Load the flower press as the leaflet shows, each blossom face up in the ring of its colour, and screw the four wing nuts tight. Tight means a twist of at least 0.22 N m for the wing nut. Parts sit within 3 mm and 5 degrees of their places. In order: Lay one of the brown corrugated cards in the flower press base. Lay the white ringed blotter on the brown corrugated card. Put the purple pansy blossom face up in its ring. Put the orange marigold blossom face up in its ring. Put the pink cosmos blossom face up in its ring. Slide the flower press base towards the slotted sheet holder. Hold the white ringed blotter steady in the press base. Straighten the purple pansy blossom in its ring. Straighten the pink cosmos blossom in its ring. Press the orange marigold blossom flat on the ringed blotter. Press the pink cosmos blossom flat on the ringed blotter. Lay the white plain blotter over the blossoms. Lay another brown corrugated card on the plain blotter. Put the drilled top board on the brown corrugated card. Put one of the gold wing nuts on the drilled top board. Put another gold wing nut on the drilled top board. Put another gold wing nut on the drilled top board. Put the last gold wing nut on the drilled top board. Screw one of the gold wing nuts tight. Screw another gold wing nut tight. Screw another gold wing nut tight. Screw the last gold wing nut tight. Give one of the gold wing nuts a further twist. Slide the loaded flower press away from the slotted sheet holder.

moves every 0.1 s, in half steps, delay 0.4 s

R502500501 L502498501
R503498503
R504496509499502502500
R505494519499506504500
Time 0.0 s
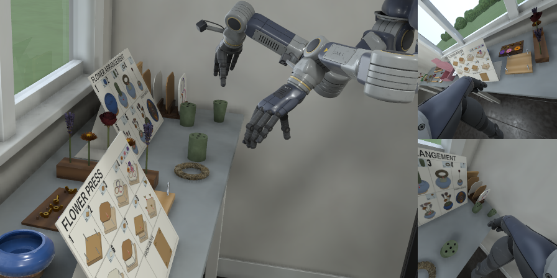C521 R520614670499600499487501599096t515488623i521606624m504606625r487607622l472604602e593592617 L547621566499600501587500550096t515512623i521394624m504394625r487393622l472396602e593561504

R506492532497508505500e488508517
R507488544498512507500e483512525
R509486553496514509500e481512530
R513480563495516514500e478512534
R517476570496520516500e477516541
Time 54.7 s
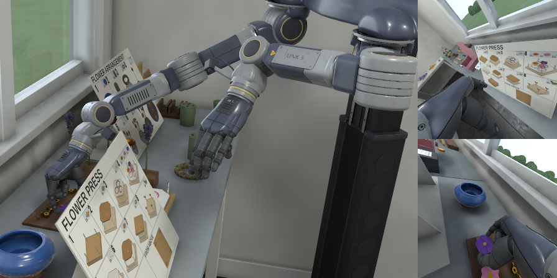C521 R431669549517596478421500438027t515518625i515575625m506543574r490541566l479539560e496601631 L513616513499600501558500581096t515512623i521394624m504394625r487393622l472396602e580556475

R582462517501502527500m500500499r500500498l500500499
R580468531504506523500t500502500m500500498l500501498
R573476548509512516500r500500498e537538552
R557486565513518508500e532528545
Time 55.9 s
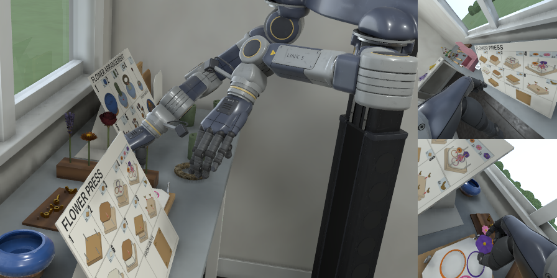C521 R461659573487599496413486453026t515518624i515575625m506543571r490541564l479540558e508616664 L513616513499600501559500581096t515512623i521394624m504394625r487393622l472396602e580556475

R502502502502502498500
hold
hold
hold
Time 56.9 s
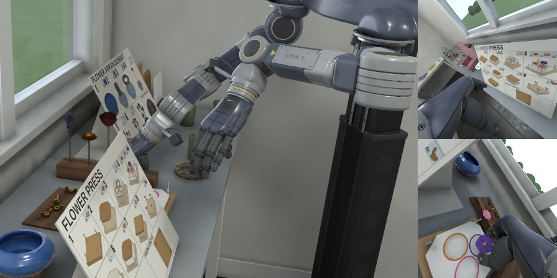C521 R463665578496599510407500463026t515518624i515575625m506543571r490541564l479540558e507616660 L513616513499600501558500581096t515512623i521394624m504394625r487393622l472396602e580556475

R502504502
R502508502
R500514502
R500518500500498500500e498500500
R502518500e498500500
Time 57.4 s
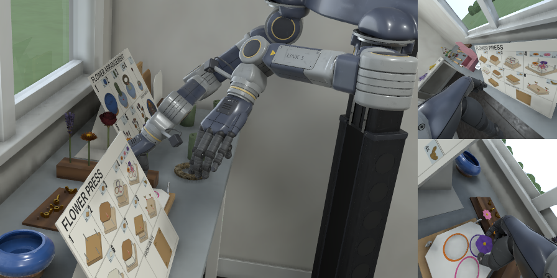C521 R463666578496599510407500463026t515518624i515575625m506543571r490541564l479540558e507616660 L513616513499600501558500581096t515512623i521394624m504394625r487393622l472396602e580556475

R502516502
R502512502
R502506500
hold
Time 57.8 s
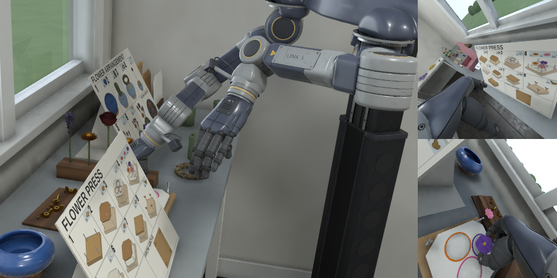C521 R462669578496599510407500462026t515518624i515575625m506543571r490541564l479540558e507617660 L513616513499600501558500581096t515512623i521394624m504394625r487393622l472396602e580556475

hold
hold
R502500502t500501500i500499500
Rt500499500i500499500
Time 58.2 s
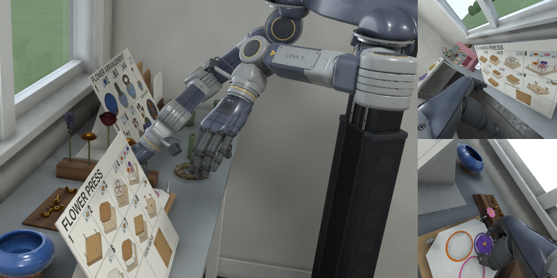C521 R462671578496599510407500462026t515518624i515575625m506543571r490541564l479540558e508617660 L513616513499600501558500581096t515512623i521394624m504394625r487393622l472396602e580556475

Rt500498500i500502500
Rt500497500i500503500
Rt500496500i500505500
Rt500494500i500506500m500500501r500500501l500500501
Rm500500502
Rr500500502
Rm500500502l500499501
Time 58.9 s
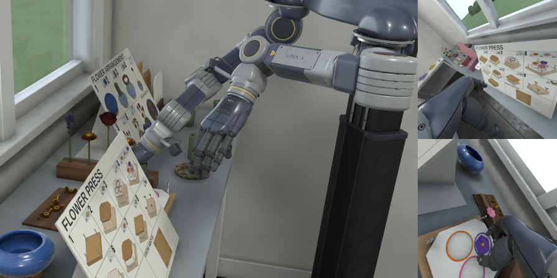C521 R462672578496599510407500462030t515516624i515578625m506543571r490541564l479540558e508617660 L513616513499600501558500581096t515512623i521394624m504394625r487393622l472396602e580556475

hold
R502498500
hold
R502492502
R502484502
R496472501
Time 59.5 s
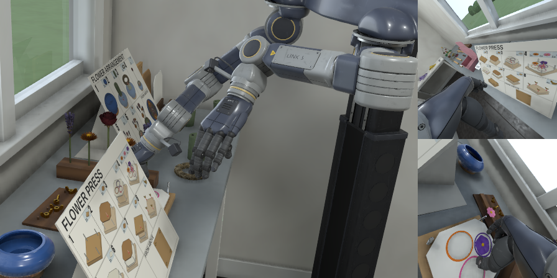C521 R462672578496599510407500462038t515510624i515583625m506543574r490541566l478539559e508617660 L513616513499600501558500581096t515512623i521394624m504394625r487393622l472396602e580556475

R483462503500502500500
R471464505497506504500
R463474503493512507500
R467486504490520510500e499498496
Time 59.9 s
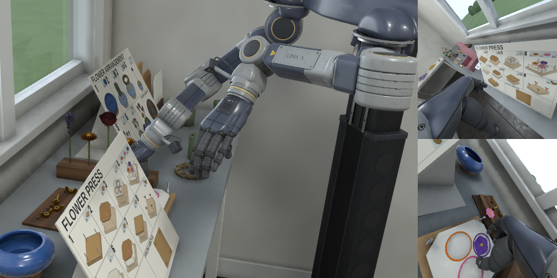C521 R462669578496599510407500462038t515510624i515583625m506543574r490541566l478539559e508617660 L513616513499600501558500581096t515512623i521394624m504394625r487393622l472396602e580556475

R479494506487528514500e507508493
R489500504485530516500e516520493
R493502503483532513500e520524489
R493502505483532513500
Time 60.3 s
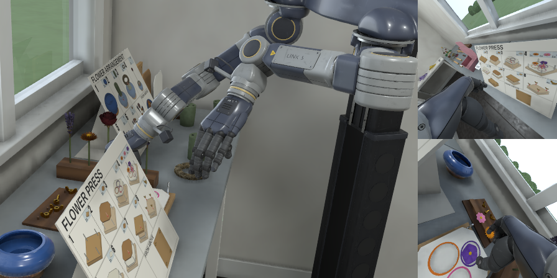C521 R455663578494600507405496469038t515510624i515583625m506543574r490541566l478539559e506615660 L513616513499600501558500581096t515512623i521394624m504394625r487393622l472396602e580556475

R493502505483532513500
R493502505482532511500
R491502504480532511500
R491504506480532511500e509512483
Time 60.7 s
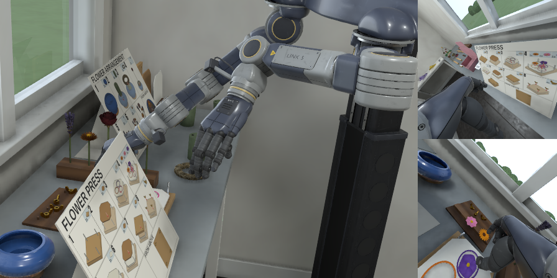C521 R452663578484599498402484493038t515510624i515583625m506543574r490541566l478539559e508618658 L513616513499600501558500581096t515512623i521394624m504394625r487393622l472396602e580556475

R493504507482532509500
R491502506480532507500
R491504504480532507500
R493504505481532505500
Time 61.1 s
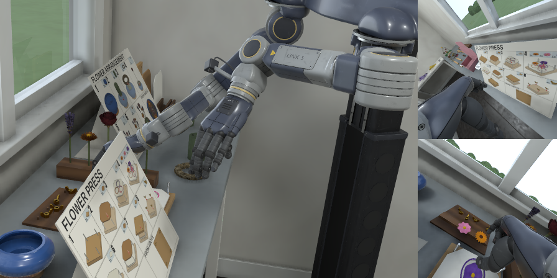C521 R450664579475596489405477519038t515510624i515583625m506543574r490541566l478539559e513623655 L513616513499600501558500581096t515512623i521394624m504394625r487393622l472396602e580556475

R493504507481532503500
R493504507479532502500
R492504509480534500500
R492504509482534501500e492494476
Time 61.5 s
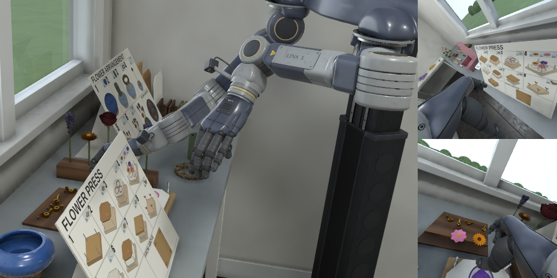C521 R447665579466592482414477545038t515510624i515583625m506543574r490541566l478539559e515625652 L513616513499600501558500581096t515512623i521394624m504394625r487393622l472396602e580556475

R493504507482534499500
R493504507482532497500
R492504509482532497500
R494502509486528497500
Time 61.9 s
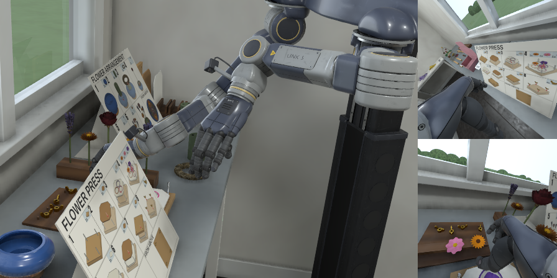C521 R445665581461589478428485568038t515510624i515583625m506543574r490541566l478539559e516626647 L513616513499600501558500581096t515512623i521394624m504394625r487393622l472396602e580556475

R497500506491518496500
R499500504494510497500
hold
hold
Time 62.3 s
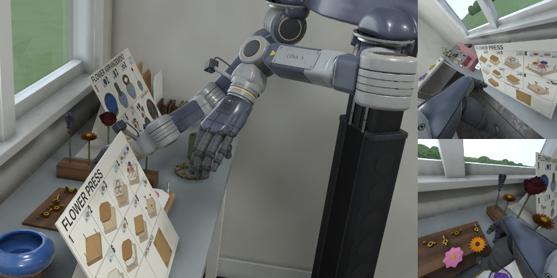C521 R443667582456587476447496585038t515510624i515583625m506543574r490541566l478539559e515625642 L513616513499600501558500581096t515512623i521394624m504394625r487393622l472396602e580556475

hold
R494508499
R488520498
R485528495
R483532495
